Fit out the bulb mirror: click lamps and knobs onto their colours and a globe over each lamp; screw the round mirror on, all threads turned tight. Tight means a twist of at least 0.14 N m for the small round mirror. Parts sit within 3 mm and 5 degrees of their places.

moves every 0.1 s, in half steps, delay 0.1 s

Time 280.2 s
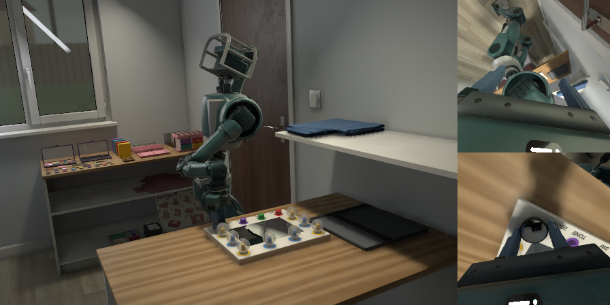C512 R485646606500600500545500589053e452605671 L501552820522582447589461477110e527486789

hold
hold
R500500500500502500513
hold
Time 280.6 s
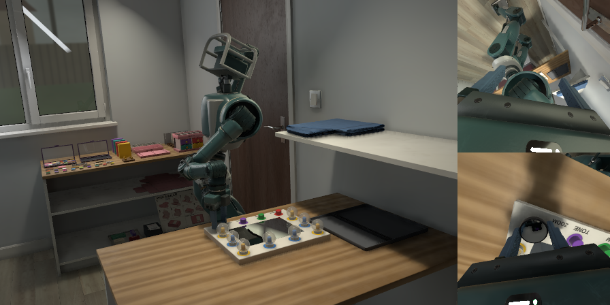C512 R485646606500600500553500585053e453606672 L501552820522582447589461477110e527486789

hold
hold
R500498500
R500484500
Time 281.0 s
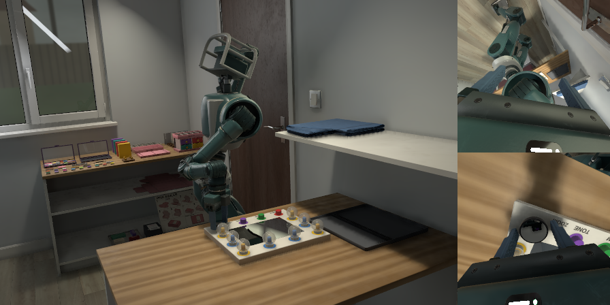C512 R485646606500600500554500584066e453606672 L501552820522582447589461477110e527486789

R500464500
R496444499
R490432501500500500509
R471432502
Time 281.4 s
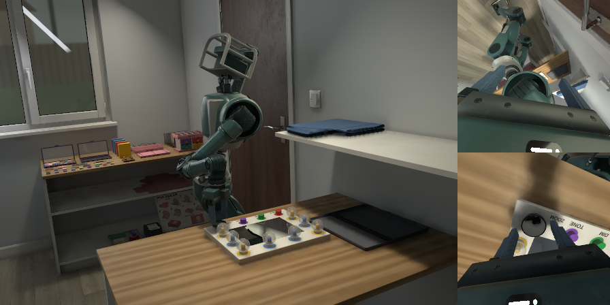C512 R485638606500600500554500584066e452604670 L501552820522582447589461477110e527486789

R451438501502500500511
R441446502
R441452502500500500504
R451462503
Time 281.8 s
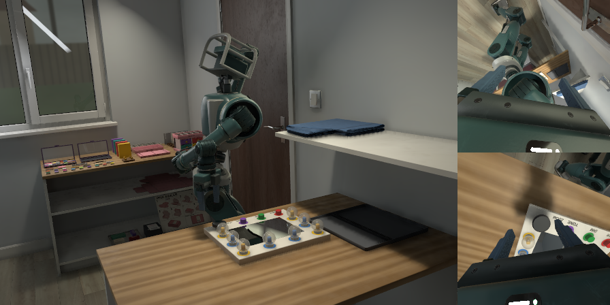C512 R475624606500600500554500584082e446597669 L501552820522582447589461477110e527486789

R465476501
R484488500
hold
R500500500
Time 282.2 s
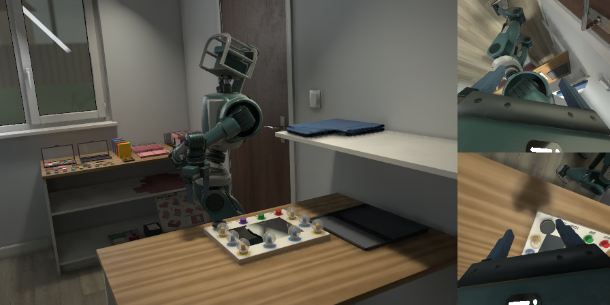C512 R468618606500600500554500584086e444592671 L501552820522582447589461477110e527486789

hold
hold
hold
hold
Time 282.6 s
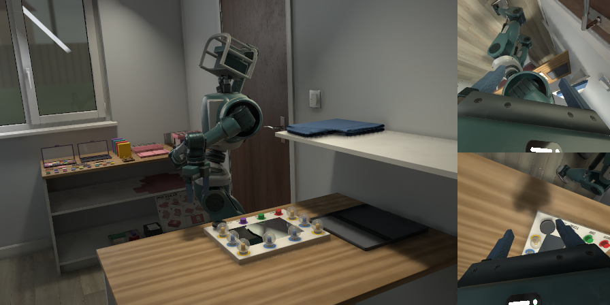C512 R468618606500600500554500584086e444592671 L501552820522582447589461477110e527486789

hold
hold
hold
hold
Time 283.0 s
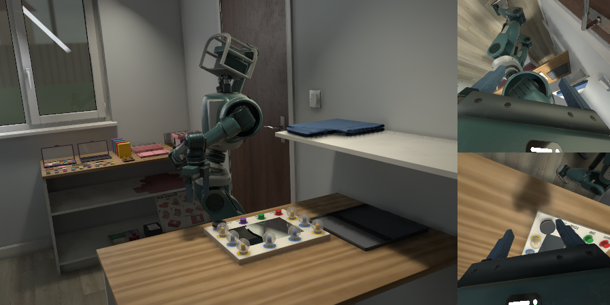C512 R468618606500600500554500584086e444592671 L501552820522582447589461477110e527486789

done
